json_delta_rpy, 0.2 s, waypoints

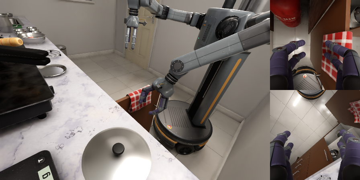R 642 51 964, 0 0 -100, 0 100 0, 151, tips 22 -87 176, 22 87 176, -22 87 176, -22 -87 176. L 492 474 758, 43 9 -90, 68 -68 26, 62, tips 22 40 176, 22 -41 176, -22 -41 176, -22 42 176. Camera 590 1002 1210, -2 -83 -56, -99 -5 12

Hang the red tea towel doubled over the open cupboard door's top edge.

{"right": {"position": {"x": 0.1, "y": -0.2, "z": 0.0}}, "left": {"position": {"x": -6.7, "y": 6.9, "z": 19.2}, "rotation": {"roll": 0.9, "pitch": 0.9, "yaw": 0.0}, "thumb": {"thumb_x": 0.0, "thumb_y": 0.2, "thumb_z": 0.0}, "middle": {"middle_x": 0.0, "middle_y": 0.8, "middle_z": 0.0}, "ring": {"ring_x": 0.0, "ring_y": -0.8, "ring_z": -0.1}}}
